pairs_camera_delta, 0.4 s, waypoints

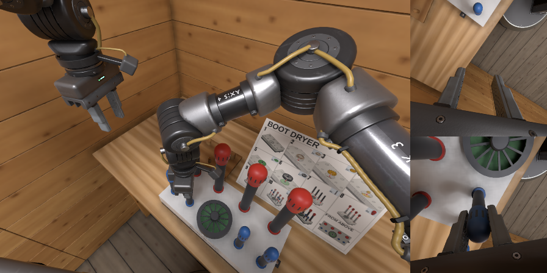R -54 166 557, 0 69 72, -3 72 -69, 27. L -216 -40 414, 0 69 72, -30 69 -66, 40. Base. Camera 693, 0 -69 -73

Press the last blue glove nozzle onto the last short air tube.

R: position x=+0 y=-1 z=-2 rotation rx=+0.1 ry=+0.0 rz=+0.0 grip=-27 | L: position x=+0 y=+1 z=-1 rotation rx=+0.1 ry=+0.0 rz=+0.0 | base forward=+0 left=+0 turn_left=+0.0
